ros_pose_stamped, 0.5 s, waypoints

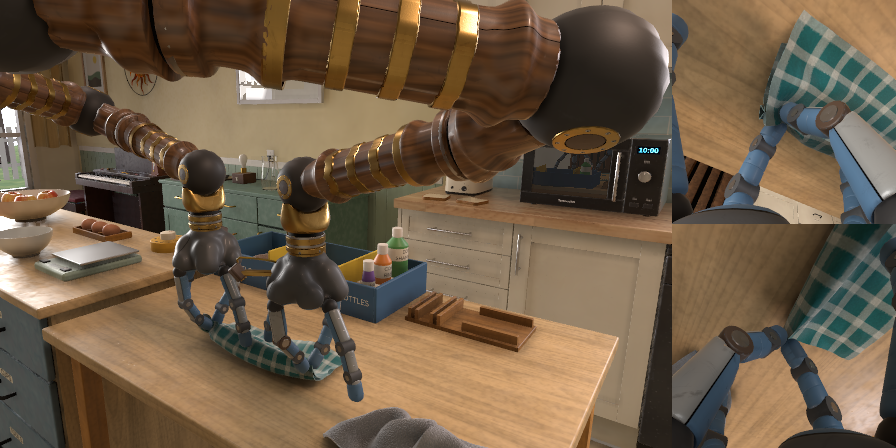R 461 -207 51, 0 0 -100, 97 -23 0, 0, tips 0 -9 180, 116 0 177, 0 10 180, -116 0 177. L 469 44 50, 0 0 -100, 99 -15 0, 0, tips 0 8 178, 116 0 177, -1 -11 178, -115 0 177. Base. Camera -70 -678 437, 77 60 -23, 61 -79 0
right_pose: {position: {x: 0.4611, y: -0.2066, z: 0.0509}, orientation: {x: 0.784, y: 0.621, z: 0.000, w: 0.001}}
right_gripper: {position: 0.0000}
right_thumb: {thumb_x: 0.0000, thumb_y: -0.0092, thumb_z: 0.1796}
right_index: {index_x: 0.1157, index_y: -0.0001, index_z: 0.1768}
right_middle: {middle_x: -0.0003, middle_y: 0.0097, middle_z: 0.1795}
right_ring: {ring_x: -0.1158, ring_y: -0.0002, ring_z: 0.1770}
left_pose: {position: {x: 0.4685, y: 0.0438, z: 0.0496}, orientation: {x: 0.758, y: 0.653, z: -0.001, w: 0.001}}
left_gripper: {position: 0.0000}
left_thumb: {thumb_x: 0.0000, thumb_y: 0.0082, thumb_z: 0.1784}
left_index: {index_x: 0.1158, index_y: 0.0002, index_z: 0.1767}
left_middle: {middle_x: -0.0009, middle_y: -0.0107, middle_z: 0.1782}
left_ring: {ring_x: -0.1153, ring_y: -0.0002, ring_z: 0.1769}
base: {forward: 0.0000, left: 0.0000, turn_left: 0.000}

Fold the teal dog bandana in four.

right_pose: {position: {x: 0.4395, y: -0.2080, z: 0.0372}, orientation: {x: 0.784, y: 0.621, z: 0.000, w: 0.001}}
right_thumb: {thumb_x: 0.0000, thumb_y: 0.0203, thumb_z: 0.1589}
right_index: {index_x: 0.1158, index_y: -0.0001, index_z: 0.1767}
right_middle: {middle_x: -0.0003, middle_y: -0.0306, middle_z: 0.1477}
right_ring: {ring_x: -0.1157, ring_y: -0.0002, ring_z: 0.1771}
left_pose: {position: {x: 0.4464, y: 0.0439, z: 0.0362}, orientation: {x: 0.758, y: 0.653, z: -0.002, w: 0.000}}
left_thumb: {thumb_x: 0.0000, thumb_y: -0.0184, thumb_z: 0.1595}
left_index: {index_x: 0.1158, index_y: 0.0002, index_z: 0.1769}
left_middle: {middle_x: 0.0003, middle_y: 0.0255, middle_z: 0.1493}
left_ring: {ring_x: -0.1156, ring_y: -0.0002, ring_z: 0.1773}
base: {forward: 0.0000, left: 0.0001, turn_left: 0.000}
